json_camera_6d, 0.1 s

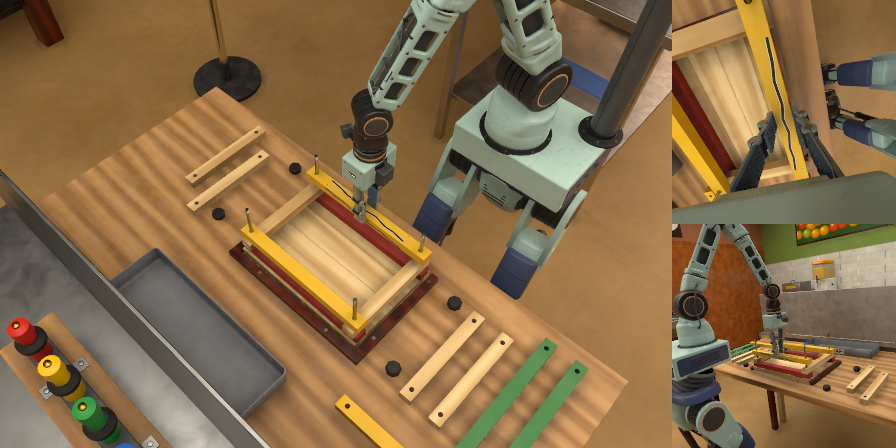R 65 -33 1303, 1 58 81, 69 -59 41, 27. Base. Camera 1154, -1 -58 -81
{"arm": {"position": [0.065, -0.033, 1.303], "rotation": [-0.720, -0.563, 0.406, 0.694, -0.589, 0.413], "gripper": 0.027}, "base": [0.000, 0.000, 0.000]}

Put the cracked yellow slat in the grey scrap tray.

{"arm": {"position": [0.065, -0.055, 1.272], "rotation": [-0.719, -0.563, 0.407, 0.695, -0.588, 0.414], "gripper": 0.000}, "base": [0.000, 0.000, 0.000]}
